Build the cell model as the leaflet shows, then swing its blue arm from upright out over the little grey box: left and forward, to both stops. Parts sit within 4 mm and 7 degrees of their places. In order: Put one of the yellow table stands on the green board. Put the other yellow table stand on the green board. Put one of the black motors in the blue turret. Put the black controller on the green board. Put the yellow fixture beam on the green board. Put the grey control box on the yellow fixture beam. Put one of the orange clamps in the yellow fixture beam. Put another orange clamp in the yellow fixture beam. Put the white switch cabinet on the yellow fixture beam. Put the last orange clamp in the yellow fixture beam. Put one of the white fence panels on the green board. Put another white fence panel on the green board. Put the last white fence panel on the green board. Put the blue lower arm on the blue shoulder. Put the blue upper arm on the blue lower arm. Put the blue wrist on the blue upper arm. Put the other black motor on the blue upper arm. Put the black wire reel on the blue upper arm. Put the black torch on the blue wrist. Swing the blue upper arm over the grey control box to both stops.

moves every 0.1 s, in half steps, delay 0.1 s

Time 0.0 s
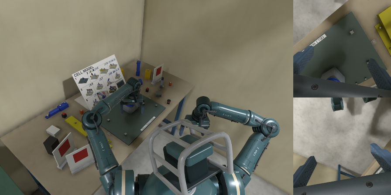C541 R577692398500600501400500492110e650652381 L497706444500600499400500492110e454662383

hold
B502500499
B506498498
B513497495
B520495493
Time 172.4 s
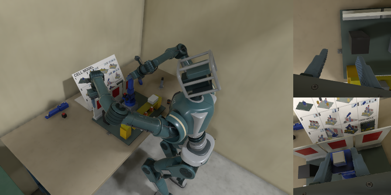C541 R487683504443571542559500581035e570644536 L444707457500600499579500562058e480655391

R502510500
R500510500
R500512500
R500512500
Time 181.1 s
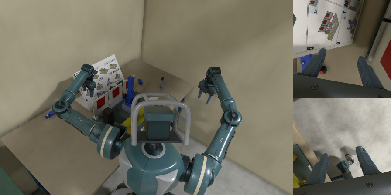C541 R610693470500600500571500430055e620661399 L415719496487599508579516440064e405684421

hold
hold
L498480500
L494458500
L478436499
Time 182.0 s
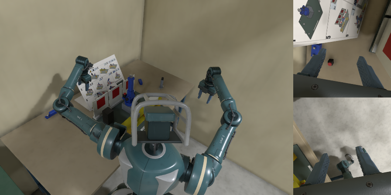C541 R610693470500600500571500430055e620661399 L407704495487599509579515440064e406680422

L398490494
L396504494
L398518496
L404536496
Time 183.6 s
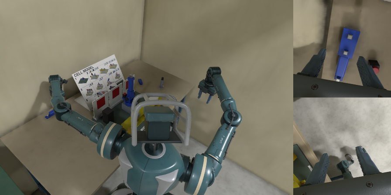C541 R610693470500600500571500430055e620661399 L362741492487599509579516441064e404688421

L500500500
L500504500498500500500
L502524500496500496500
L504544500492500492500
L502558498
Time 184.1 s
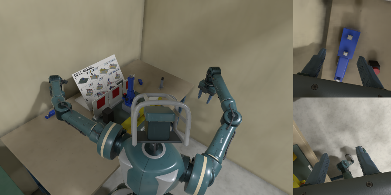C541 R610693470500600500571500430055e620661399 L362743492488599508579514441064e405688422

L500558500
L500548498
L500532500
L500516500
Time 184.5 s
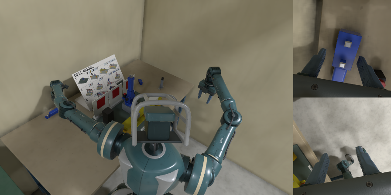C541 R610693470500600500571500430055e620661399 L362754492490599505580511440064e408690426

hold
hold
hold
L500500500500500500469
hold
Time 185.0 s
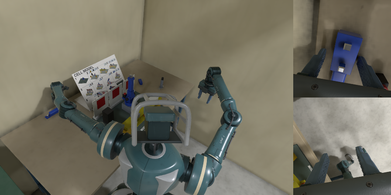C541 R610693470500600500571500430055e620661399 L362756492490599505580511440064e408691426

hold
hold
hold
hold
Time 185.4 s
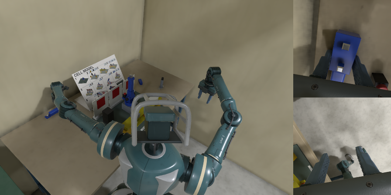C541 R610693470500600500571500430055e620661399 L362756492490599505580511440040e408691426

hold
hold
L500488500
L500468500
L500442500
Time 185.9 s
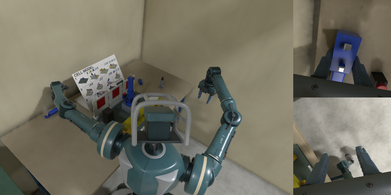C541 R610693470500600500571500430055e620661399 L362755492490599505580511440038e408691426

L500416502500498500500
L500398500500496498500
L504390500500496498500
L510390498498496500500
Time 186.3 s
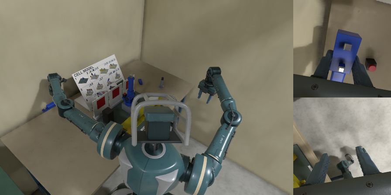C541 R610693470500600500571500430055e620661399 L362740492491599505581511442038e407687425

L516392498498494500500
L528394499498494500500
L540398499498494500500
L552404499498494500500e506462496
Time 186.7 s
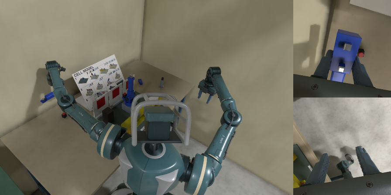C541 R610693470500600500571500430055e620661399 L367714492492600504583509445038e410679427

L564410499498494500500e504466494
L576420498498494498500e502476490
L584430498500494498500e500482492
L590440498500494498500e500476490
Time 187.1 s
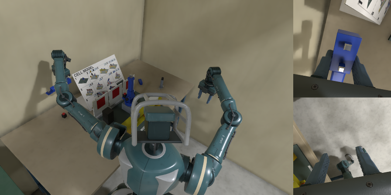C541 R610693470500600500571500430055e620661399 L381696492492600503586509449038e410673426

L594448498498494498500e504466486
L594456496498492498500e506458486
L598460496498492498500e510458488
L602460496498492496500e518452492
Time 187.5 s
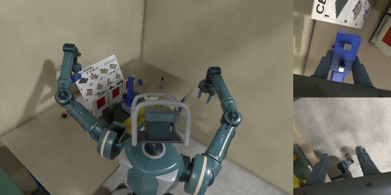C541 R610693470500600500571500430055e620661399 L400685491492600503588508454038e411666423

L604458496498492496500e524452499
L604458496500492496500e528454503
L604460498500492498500e532456507
L604460498500492498500e536456507
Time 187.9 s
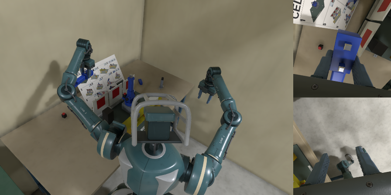C541 R610693470500600500571500430055e620661399 L421677490493600502591507459038e415657423

L606460496498492496500e540458511
L606462492498492496500e544460513
L606464490500492498500e544464511
L606468488500492498500e544466509
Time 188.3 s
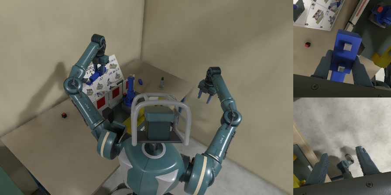C541 R610693470500600500571500430055e620661399 L441669490495600501593505464038e423648425

L606470484500494498500e544470511
L604474480498494498500e544474513
L605480476498492498500
L607482472500492496500
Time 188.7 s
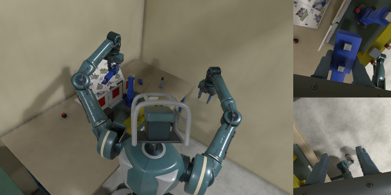C541 R610692470500600500571500430055e620661399 L466663486495600500595505470038e433641427

L607486470500492496500
L605488468500492498500
L603494464498492498500
L603496462498494498500e552474497
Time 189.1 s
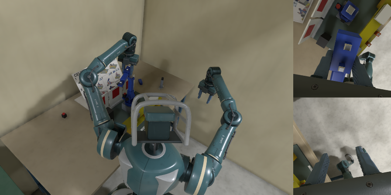C541 R610693470500600500571500430055e620661399 L486660481497600500597503475038e442636429

L603498460500494498500e554474493
L603498458500494498500e556478495
L603500458500494498500e560482497
L603500460500494498500e564482495
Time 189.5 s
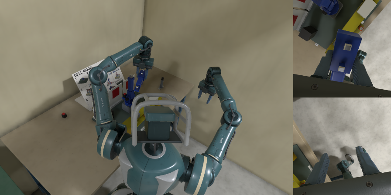C541 R610693470500600500571500430055e620661399 L510660471498600500598502480038e454631428

L603500460500494498500e568484494
L603498460500494498500e572488494
L601498458500494498500e576492492
L601500458498496498500e580496490
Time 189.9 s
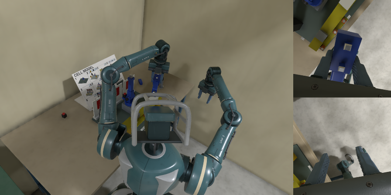C541 R610693470500600500571500430055e620661399 L532660463499600500599501484038e469628427

L601500460498496498500
L595500464500496498500
L579500468
L555500477500498498500
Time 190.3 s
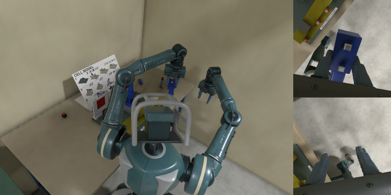C541 R610693470500600500571500430055e620661399 L553660455500600499599500487038e486628425

L526500489
hold
L500500502500500500500
hold
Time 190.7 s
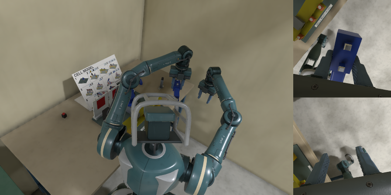C541 R610693470500600500571500430055e620661399 L558660453500600499599500488038e492629424

L500500500
B501499501
B503497507
L500498500 B507494516
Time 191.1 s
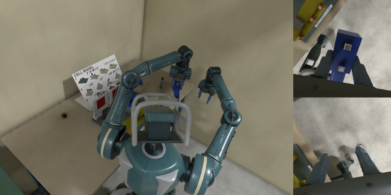C541 R610692471500600500572500430055e620661399 L558660453500600499599500488038e493629424

B511491526
B515488535
B519485544
B523482552
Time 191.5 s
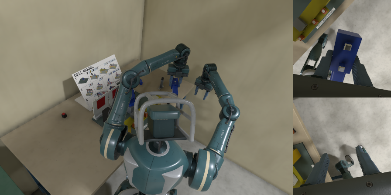C541 R605693481500600500577500436055e621661409 L555660459500600499600500496038e492629424

B527480559
B530478565
B532476571
B534475576
